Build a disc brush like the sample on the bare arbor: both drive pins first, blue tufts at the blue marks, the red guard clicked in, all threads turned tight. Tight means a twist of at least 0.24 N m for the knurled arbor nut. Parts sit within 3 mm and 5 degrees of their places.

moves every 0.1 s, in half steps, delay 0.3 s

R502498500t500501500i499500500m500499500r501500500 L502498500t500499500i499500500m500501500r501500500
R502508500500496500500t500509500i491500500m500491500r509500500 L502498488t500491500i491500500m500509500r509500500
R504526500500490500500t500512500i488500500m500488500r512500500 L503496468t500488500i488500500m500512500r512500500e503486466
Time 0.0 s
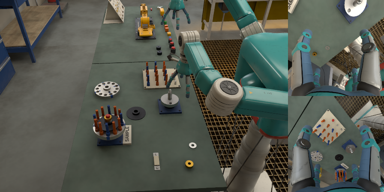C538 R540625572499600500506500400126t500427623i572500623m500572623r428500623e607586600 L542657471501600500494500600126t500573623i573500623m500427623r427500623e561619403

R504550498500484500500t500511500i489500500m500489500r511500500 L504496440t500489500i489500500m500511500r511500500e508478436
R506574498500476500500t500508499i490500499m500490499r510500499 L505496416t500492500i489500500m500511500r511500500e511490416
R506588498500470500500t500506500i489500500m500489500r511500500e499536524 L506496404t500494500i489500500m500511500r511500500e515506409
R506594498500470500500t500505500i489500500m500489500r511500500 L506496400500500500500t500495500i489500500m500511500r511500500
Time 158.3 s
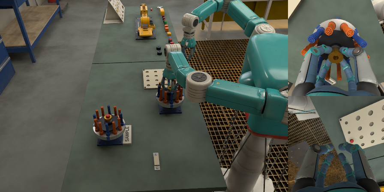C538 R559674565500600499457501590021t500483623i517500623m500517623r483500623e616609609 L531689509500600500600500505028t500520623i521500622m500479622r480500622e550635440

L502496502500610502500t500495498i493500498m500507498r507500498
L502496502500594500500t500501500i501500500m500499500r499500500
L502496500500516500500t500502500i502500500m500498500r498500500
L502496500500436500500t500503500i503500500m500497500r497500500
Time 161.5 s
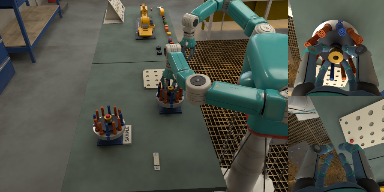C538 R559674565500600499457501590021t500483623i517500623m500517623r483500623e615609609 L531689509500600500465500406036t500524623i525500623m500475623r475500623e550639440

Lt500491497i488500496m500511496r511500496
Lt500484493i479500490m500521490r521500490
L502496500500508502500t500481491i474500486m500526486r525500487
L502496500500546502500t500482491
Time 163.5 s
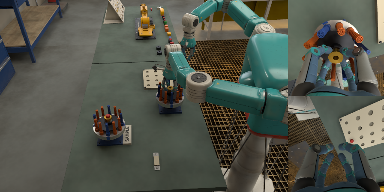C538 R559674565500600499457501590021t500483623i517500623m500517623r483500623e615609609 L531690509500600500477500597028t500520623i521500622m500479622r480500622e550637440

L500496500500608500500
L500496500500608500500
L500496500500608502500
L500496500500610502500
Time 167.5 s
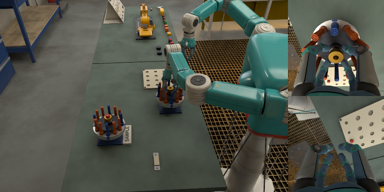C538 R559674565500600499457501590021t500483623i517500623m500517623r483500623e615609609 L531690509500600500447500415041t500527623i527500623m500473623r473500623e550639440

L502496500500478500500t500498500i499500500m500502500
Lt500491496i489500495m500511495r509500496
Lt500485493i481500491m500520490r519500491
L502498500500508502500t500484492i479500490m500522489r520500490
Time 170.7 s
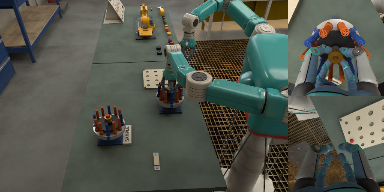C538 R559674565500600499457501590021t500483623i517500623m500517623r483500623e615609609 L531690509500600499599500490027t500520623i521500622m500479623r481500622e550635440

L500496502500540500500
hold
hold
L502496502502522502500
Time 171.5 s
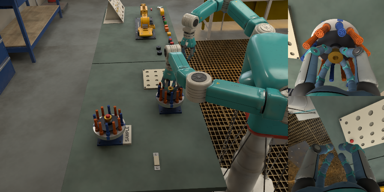C538 R559674565500600499457501590021t500483623i517500623m500517623r483500623e615609609 L531690509500600500582500442027t500520623i522500622m500479622r481500622e550636440

hold
R498506504500498500500t500495500i505500500m500505500r495500500 L502494502t500489495i484500493m500517493r515500493
R494512508500496500500 L502492502t500501500i499500500m500501500r501500500
R494516510500494500500 L502490502t500502500i501500500m500499500r499500500
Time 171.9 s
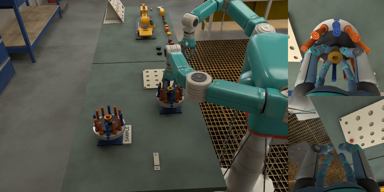C538 R559674565500600499457501590021t500483623i517500623m500517623r483500623e615609609 L531690509500600500577500437027t500520623i522500622m500479623r481500622e550635439

R494516512500492500500 L502488502t500502500i502500500m500497500r498500500
R491520514500492500500 L504476502t500502499i503500499m500496499r497500499
R487524514500492500500r499500500 L502458498t500499499i499500499m500500499r501500499
R487528518500490500500 L501436482500496500500t500505500i504500500m500495500r494500500
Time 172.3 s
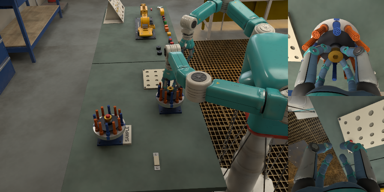C538 R557678566501600499453501588030t500478623i521500623m500521623r479500623e615610609 L531690509500600500577500436032t500523623i524500623m500478623r479500623e550635439

R485532519500488502500 L498424460500492500500
R485534519500488502500 L497440432500486500500
R483532519500490500500 L495468408500480500500m500497500r497500500
R483532519500488500500 L494490396500478498500t500501500
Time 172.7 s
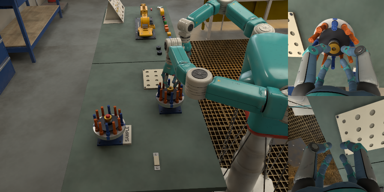C538 R554685570500600499446501584030t500478623i522500623m500522623r478500623e613614609 L531677505500600500578500438040t500527623i527500623m500474623r474500623e548628435

R483534519500488502500 L492498394500478500500r499500500
R485534519500488502500 L494500396500478500500
R485532519500488500500 L494500396500476498500
R485534519500488500500 L494500396498476498500
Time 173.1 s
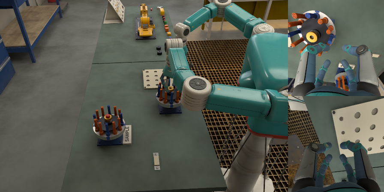C538 R550692574501600499440501580030t500478623i522500623m500522623r478500623e611618609 L529673486500600500586500449044t500529623i529500623m500471623r472500623e543627419

R485536519500490500500 L494500396498478500500
R485534519500490502500 L494498396500478500500
R487534518500490502500 L492500394500478500500
R489530514500490500500 L492500394500478500500
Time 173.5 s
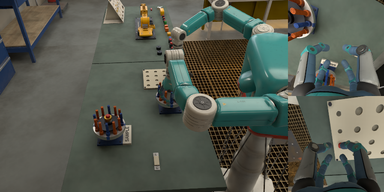C538 R546701579501600499432501573030t500478623i522500623m500522623r478500623e608623609 L528674460500600500594500467045t500529623i529500623m500471623r471500623e543628390

R492528512500492500500 L494500396500478500500
R494524508 L494500398498478500500
R498520504 L494500402498478500500
R500518502502498500500 L495500420500482498500
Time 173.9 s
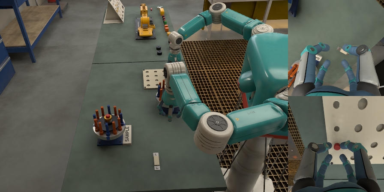C538 R543708582500600499427501569030t500478623i522500623m500522623r478500623e606627608 L526674439499600500598501482045t500529623i529500623m500471623r471500623e548628374

R502516502 L498500444500488498500
R500508502e496500498 L499498472
Re498494498
hold
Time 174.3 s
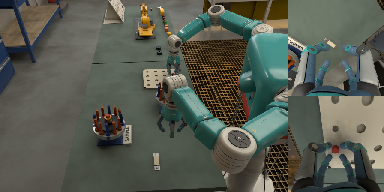C538 R542713583500600499426501567030t500478623i522500623m500522623r478500623e605630607 L525675420500600500600500497045t500529623i529500623m500471623r471500623e558627358

hold
R504500498t500505500i496500500m500496500r504500500
R506500496i490500500m500495500r511500500
Rt500506500i495500500m500495500r510500500
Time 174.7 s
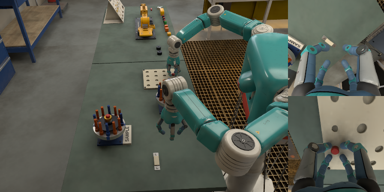C538 R542714584500600499426501567030t500478623i522500623m500522623r478500623e604630607 L525675418500600500600500498045t500529623i529500623m500471623r471500623e559627355

R502498500t500506500i494500500m500495500r505500500
Rt500505500i499500500m500495500
R502496498t500501499i497500499m500498499r503500499
R502480498t500507496i488500494m500489494r513500493
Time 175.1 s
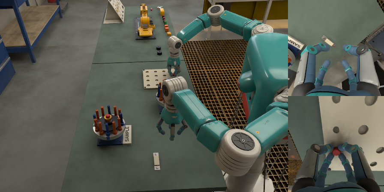C538 R543714583500600499426501567019t500484623i516500624m500517623r485500624e604630607 L525675418500600500600500498045t500529623i529500623m500471623r471500623e559627355

R500458496t500513492i479500488m500480488r522500487
R497436478498500502500t500517490i474500484m500476485r526500483
R496426456
R490430436500500500500i475500484
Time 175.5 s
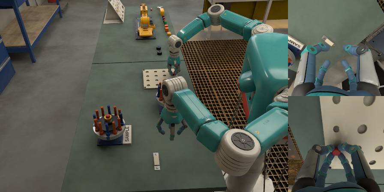C538 R543712583500600499426501567015t500486623i515500623m500515623r486500623e605629607 L525675418500600500600500498045t500529623i529500623m500471623r471500623e559627355

R487442419
R487452411
R487456409e457478462
R487458409500502500500
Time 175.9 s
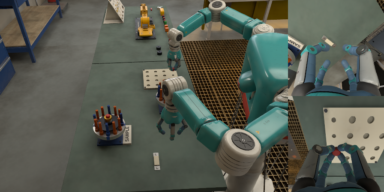C538 R541696570500600499426501567014t500487622i514500623m500514622r487500623e602622604 L525675418500600500600500498045t500529623i529500623m500471623r471500623e559627356

R487456409
R487456409
R487456409
R487456409
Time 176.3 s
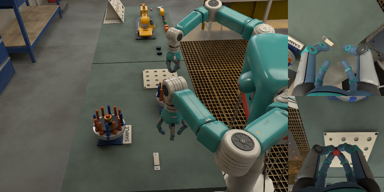C538 R538687549500600499427501568014t500487622i514500623m500514622r487500623e592618596 L525675418500600500600500498045t500529623i529500623m500471623r471500623e559627356

R487458409
R487458409e462478435
R487466409
R489494416
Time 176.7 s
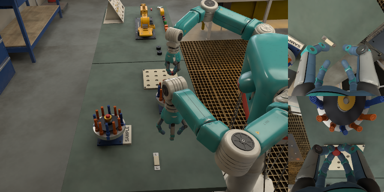C538 R535678529500600499427501568014t500487622i514500623m500514622r487500623e583614583 L525675418500600500600500498045t500529623i529500623m500471623r471500623e559627356

R491524428500502500500
R494538458
R499538486
R502522500
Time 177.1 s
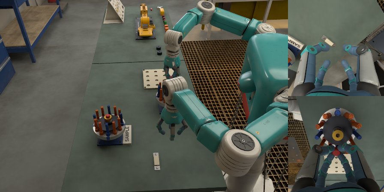C538 R532676513500600499427501568014t500487622i514500623m500514622r487500623e577612572 L525675418500600500600500498045t500529623i529500623m500471623r471500623e559627355

R504504500
hold
hold
hold
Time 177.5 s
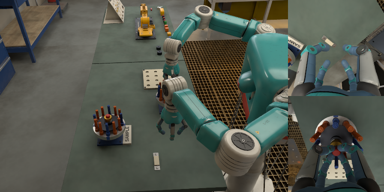C538 R532682509501600499427501569014t500487622i514500623m500514622r487500623e574617567 L525675418500600500600500498045t500529623i529500623m500471623r471500623e559627356

R500502502
R500506500
R502508500
R502506500
R502506500
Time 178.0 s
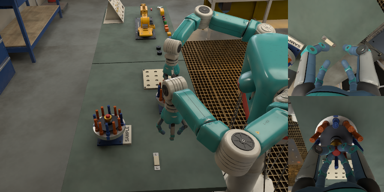C538 R531683509500600499427501569014t500487622i514500623m500514622r487500623e574617567 L525675418500600500600500498045t500529623i529500623m500471623r471500623e559627355

R502508500
hold
hold
R502498500498500502500
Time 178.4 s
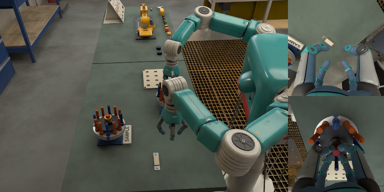C538 R531685509500600499427501569014t500487622i514500623m500514622r487500623e574618567 L525675418500600500600500498045t500529623i529500623m500471623r471500623e559627355

hold
R502496500500500500500
hold
Rt500512493i480500488m500483490r519500489
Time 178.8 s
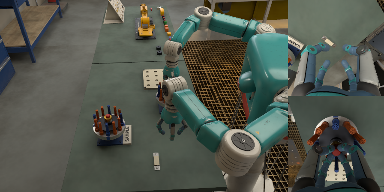C538 R532686509500600498427501569014t500487622i514500623m500514622r487500623e574618568 L525675418500600500600500498045t500529623i529500623m500471623r471500623e559627355

Rt500504498i493500497m500494497r507500497
Rt500499500i501500500m500501500r499500500
Rt500498500i502500500m500502500r498500500
Rt500497500i503500500m500503500r497500500
Rt500497500i503500500m500503500r497500500
hold
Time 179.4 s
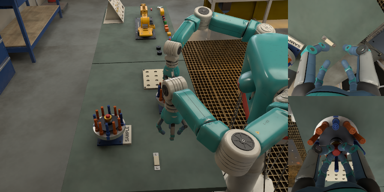C538 R532685509500600498427501569018t500485623i516500623m500516623r485500623e574618568 L525675418500600500600500498045t500529623i529500623m500471623r471500623e559627355

Rt500498500i502500500r497500500
Rt500498500i502500500
Rm500501500r498500500
Rt500498500
R500490500r499500500
R500484500t500504500i495500500m500497500r504500500
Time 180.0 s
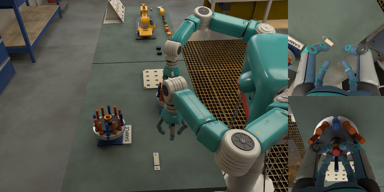C538 R532685509500600498427501569025t500481623i520500623m500519623r481500623e574618568 L525675418500600500600500498045t500529623i529500623m500471623r471500623e559627355

R500482500m500496500r505500500
R502482500i494500500m500496500r505500500
R502484500t500504501i495500500m500496501r505500500
R502488500t500501500i497500499m500498500r503500499
Rt500507497i489500494m500489495r511500495
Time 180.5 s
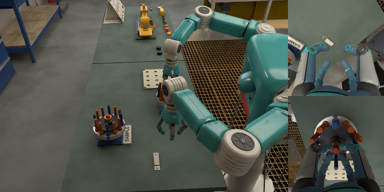C538 R531683509500600498427501569021t500483623i517500624m500518623r483500623e574617568 L525675418500600500600500498045t500529623i529500623m500471623r471500623e559627355

Rt500503498i496500498m500496498r504500498
Rt500507497i491500496m500491496r509500496
Rt500501502i501500503m500500503r500500503
Ri500500503
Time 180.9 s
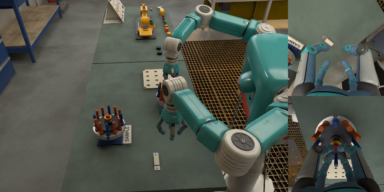C538 R531681509500600498427501569009t500488622i509500621m500511621r491500621e574616568 L525675418500600500600500498045t500529623i529500623m500471623r471500623e559627355

Rt500501502i500500502m500499502r501500502
Rt500504500i496500500m500495500r504500500
Rt500505500i495500500m500494500r505500500
Rt500506500i495500500m500494500r505500500
R502502500t500504498i496500498m500494497r505500498
R502508500t500507497i491500496m500490495r509500496
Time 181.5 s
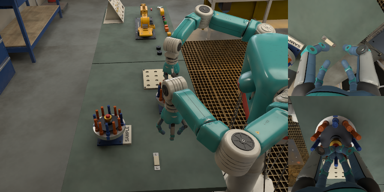C538 R531681509500600498427501569004t500491624i508500623m500509624r493500624e574616568 L525675418500600500600500498045t500529623i529500623m500471623r471500623e559627355

R502510500t500507496m500490495r510500495
R502512498i491500496
R502518498
R502522500
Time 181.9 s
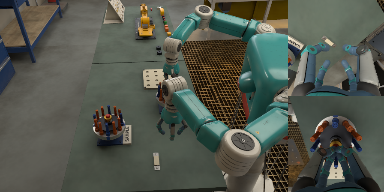C538 R531682509500600498427501569002t500492624i506500624m500508625r494500624e574617568 L525675418500600500600500498045t500529623i529500623m500471623r471500623e559627355

R502522500
R502520500i492500496
R502512500
R502504500r508500496
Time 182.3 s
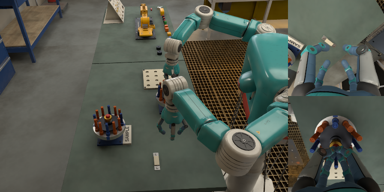C538 R531682509499600499427500569002t500493624i506500624m500508625r494500624e574617568 L525675418500600500600500498045t500529623i529500623m500471623r471500623e559627355

R502496500t500506497
R502490500m500491495 L502496500
R502488500
Ri493500496
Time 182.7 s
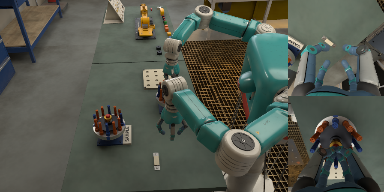C538 R531682509500600499427501569002t500493624i506500624m500508625r494500624e574617568 L525675418500600500600500498045t500529623i529500623m500471623r471500623e559627355

hold
hold
R506484504
R514468513t500505497m500492496r507500496
R531456529t500498498i501500498m500499498r500500498e523466533
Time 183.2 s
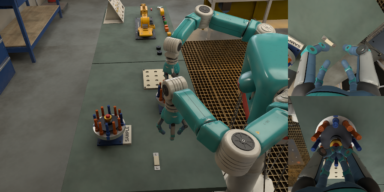C538 R531681509500600498427501569001t500493624i506500624m500508625r494500624e574616568 L525675418500600500600500498045t500529623i529500623m500471623r471500623e559627355

R548452548t500486499i514500500m500513499r486500500
R556454558t500477499i523500499m500522498r477500499
R560456560502500498500t500481500i522500500m500521499r478500500
R560458558i514500500m500514500
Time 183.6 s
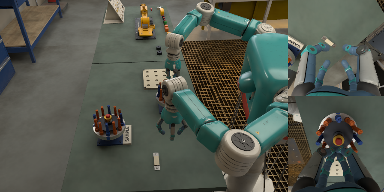C538 R535676513500600498427501569003t500492624i507500624m500508625r493500624e577612572 L525675418500600500600500498045t500529623i529500623m500471623r471500623e559627355

R556460554r493500500
R544470544m500502500
R529480529
R515488515t500501500r501500500
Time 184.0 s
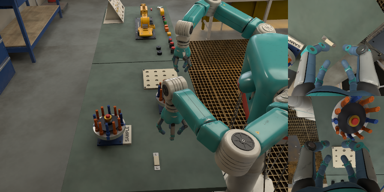C538 R548665527500600499427501569045t500470623i529500623m500529623r471500624e591605589 L525675418500600500600500498045t500529623i529500623m500471623r471500623e559627355

hold
hold
hold
Ri499500500
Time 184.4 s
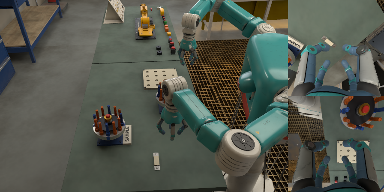C538 R554662533500600499427501569046t500470623i530500623m500530623r470500624e595604593 L525675418500600500600500498045t500529623i529500623m500471623r471500623e559627355

hold
hold
hold
hold
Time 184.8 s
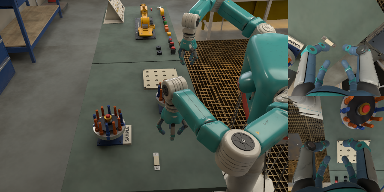C538 R554662533501600499427501569045t500471623i529500623m500530623r471500624e595604593 L525675418500600500600500498045t500529623i529500623m500471623r471500623e559627355

hold
hold
hold
hold
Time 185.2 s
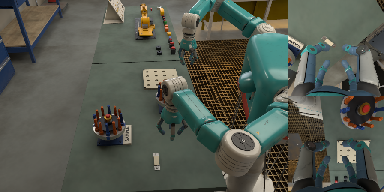C538 R554662533501600499427501569045t500471623i529500623m500530623r471500624e595604593 L525675418500600500600500498045t500529623i529500623m500471623r471500623e559627355

done
